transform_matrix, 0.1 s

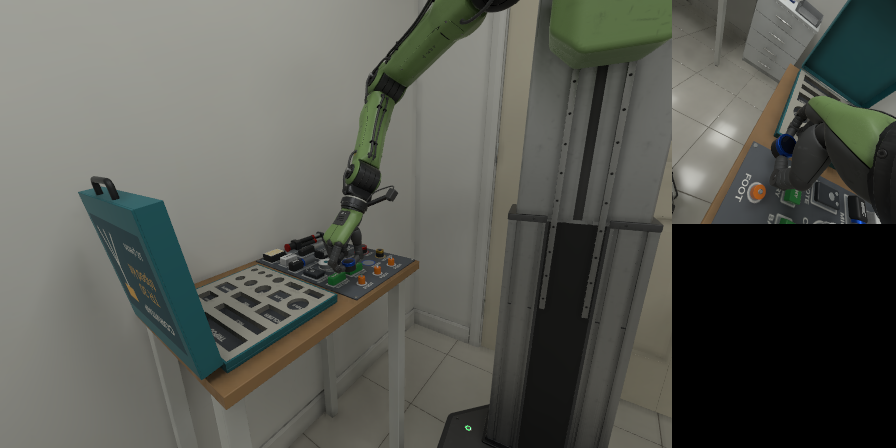R 199 -430 862, -7 4 -100, 98 -19 -7, 15, tips 18 25 107, 18 66 108, 7 45 63, -10 43 56. Base. Camera 753 -77 1159, -79 -54 -27, -55 83 -6
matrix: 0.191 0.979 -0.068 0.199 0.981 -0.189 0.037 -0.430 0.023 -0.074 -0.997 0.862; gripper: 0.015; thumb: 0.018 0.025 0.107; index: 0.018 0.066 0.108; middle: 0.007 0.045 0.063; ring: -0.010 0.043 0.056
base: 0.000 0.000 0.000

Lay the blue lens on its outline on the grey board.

matrix: 0.199 0.978 -0.067 0.198 0.980 -0.197 0.038 -0.431 0.024 -0.074 -0.997 0.862; gripper: 0.000; thumb: 0.018 0.034 0.103; index: 0.020 0.056 0.103; middle: 0.007 0.045 0.062; ring: -0.010 0.042 0.056
base: 0.000 0.000 -0.067
